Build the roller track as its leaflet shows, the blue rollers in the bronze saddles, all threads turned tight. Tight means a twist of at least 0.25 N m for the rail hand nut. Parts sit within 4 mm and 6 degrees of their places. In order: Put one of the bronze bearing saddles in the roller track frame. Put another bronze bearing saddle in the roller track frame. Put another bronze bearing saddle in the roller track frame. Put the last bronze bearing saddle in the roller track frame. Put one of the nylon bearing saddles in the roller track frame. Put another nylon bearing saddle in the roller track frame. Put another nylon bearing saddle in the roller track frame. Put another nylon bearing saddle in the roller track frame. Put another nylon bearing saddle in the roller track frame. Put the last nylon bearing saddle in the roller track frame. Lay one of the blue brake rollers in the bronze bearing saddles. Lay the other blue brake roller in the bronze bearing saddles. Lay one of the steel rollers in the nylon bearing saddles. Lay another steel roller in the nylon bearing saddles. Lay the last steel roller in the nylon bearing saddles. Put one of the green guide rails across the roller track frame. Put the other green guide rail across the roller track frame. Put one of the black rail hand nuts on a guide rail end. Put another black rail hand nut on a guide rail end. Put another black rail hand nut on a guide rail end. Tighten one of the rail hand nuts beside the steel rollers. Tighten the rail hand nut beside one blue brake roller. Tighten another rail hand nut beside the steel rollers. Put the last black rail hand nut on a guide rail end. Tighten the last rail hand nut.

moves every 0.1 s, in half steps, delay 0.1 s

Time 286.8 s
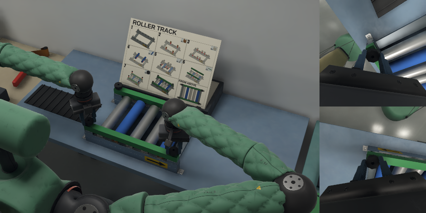C544 R509800504500600500401500513035e583725403 L424800544500600500595500530034e305738584

R496498499501610498500 L499498497498612499500
R496498499501610498500e497490514 L497498497498612499500e504514501
R496498499499608497500 L497498497498608499500
R496498499499610497500e498490516 L497498497498608499500e504512501
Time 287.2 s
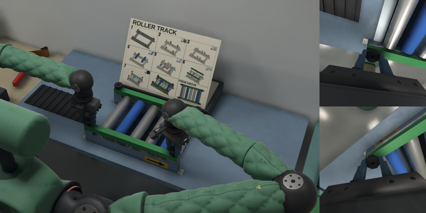C544 R509800504500600500440500580035e582724403 L424800544500600500588500452034e305740584

R496498499501610498500 L497498497498610499500
R496498499501610498500e497490514 L497498497498612499500e505512504
R496498499500610500500 L497498497500610500500
R496498499500602500510e497490514 L497498497500602500510
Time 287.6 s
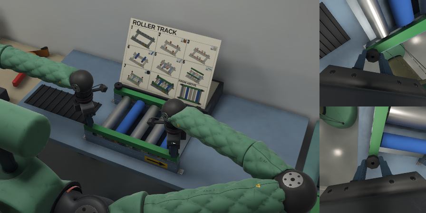C544 R509800504500600500515500599035e582722403 L424800543500600500527500404034e305741584

R496498499500566500500 L497498497498564499500
L497498497498526499500
L498498499500504500500
R498496499500492500500 L498498499500492500500
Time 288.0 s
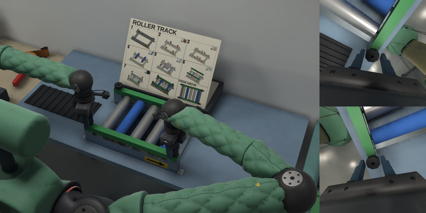C544 R509801503500600500552500586045e582721403 L424800543500600499488499401044e305743584

R498498499498456499500 L498498499500454500500e502496501
R498498499498416499500 L498498499500416500500
R498496499500396500500e500506511 L498498499500396500500
R498496499500392500500 L496498499500392500500
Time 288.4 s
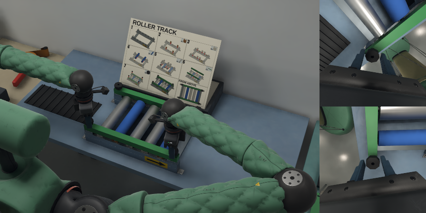C544 R509801504500600499514501599045e582722404 L424801543500600499529499404044e305742584

R496496499500390500500e501504509 L496496499500390500500e502494501
R496498499500390500500 L498496499500390500500
R498498499500390500500e501504509 L498496499500390500500e504492500
R498498499500390500500 L498498499500390500500
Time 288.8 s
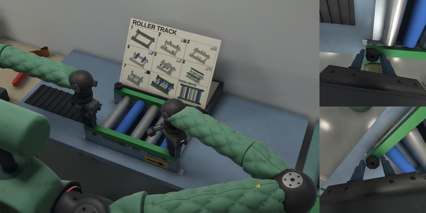C544 R509801504500600500439501579045e582723404 L424800543500600500588500453044e305740584

R496496499500390500500e501504509 L496498499500390500500e502494501
R496496499500392500500 L496500499498392499500
R498496499500390500500e501504509 L498498499500390500500e502494501
R498498499500392500500 L498498499500392500500
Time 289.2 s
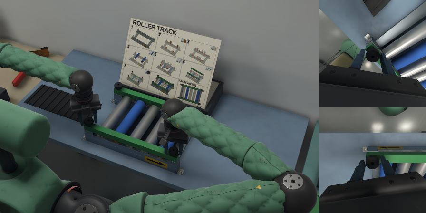C544 R509801504500600500401500512045e583725404 L424801543500600499595500531044e305739584

R498496499500390500500e500504511 L499496497500390500500e504494500
R497498497498392499500 L497498497500392500500
R496496499498390499500e500504511 L496496499500390500500e506494502
R496498499500392500500 L496498499500392500500
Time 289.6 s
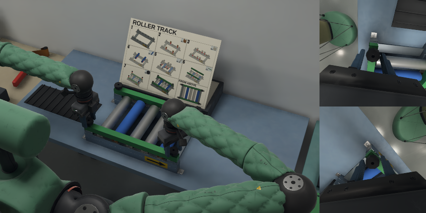C544 R509801503501600500423500437045e583726404 L424800543500600500544500590044e305737584

R498496499500392500500e501504509 L498498499500392500500e503492499
R498498499500392500500 L498498499500392500500
R498496499500390500500e501504509 L498496499500390500500
R498498499500390500500 L496498499500390500500
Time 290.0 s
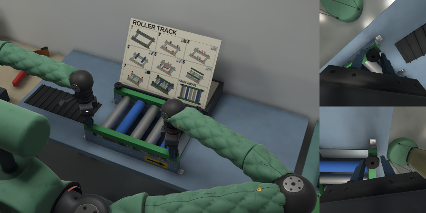C544 R509801504501600500492500400045e583727403 L424800543500600500466500594044e305735583

R498498499498392499500e500502511 L496498499500392500500e502490501
R496498499498392499500 L496500499500392500500
R496494499500390500500e498502512 L498496499500390500500
R498496499500394500500 L498496499500394500500
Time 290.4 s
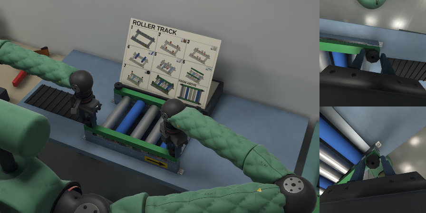C544 R509801504501600500565500424045e583728404 L424801543500600500409500542044e305732583

R498496499498392499500e500502511 L498496499500392500500e504492501
R498498499498392499500 L498498499500392500500
R496498499500392500500e501504509 L498498499500392500500e504492500
R496498499500398500500 L498498499500398500500
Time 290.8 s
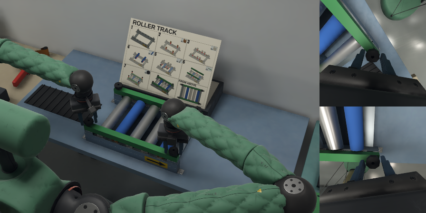C544 R509801504501600500600499494045e584729404 L424800543500600500407500464044e305730583

R498496499500438500500 L496496499500438500500
R498498499498476499500 L496498499500476500500
R498496499 L498498499500496500500
R496496499500500500460 L498498499500500500460
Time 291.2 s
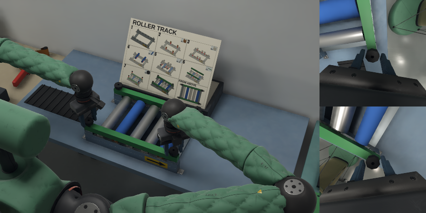C544 R509801504501600499595500532045e584730404 L424800543500600500427500432044e305729582

R496496499502500501460 L498498499500500500460
R498496499500500500460 L497498497500500500460
R496496499500500500465 L497498497500500500465
hold
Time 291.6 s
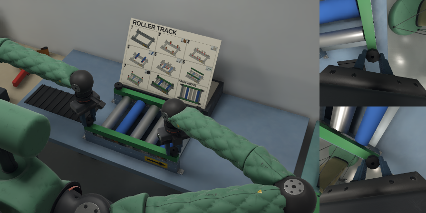C544 R509801504500600500595500532034e584730404 L424800543500600500427500432035e306729583

hold
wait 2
R496496499500544500500e498494510 L497498497498546499500e506506502
R496496499500588500500 L497498497500590500500
R496496499501610498500e500496511 L497498497501610498500
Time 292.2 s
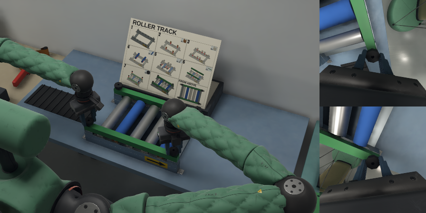C544 R509801504500600500599500511034e584730403 L424800543500600500414500449035e305729583

R496496499501610498500e500496511 L498498499499608497500
R496498499501608498500e498490512 L498498499498610499500
R496498499501608498500 L498498499501610498500e506514502
R496498499501610498500 L498498499501610498500
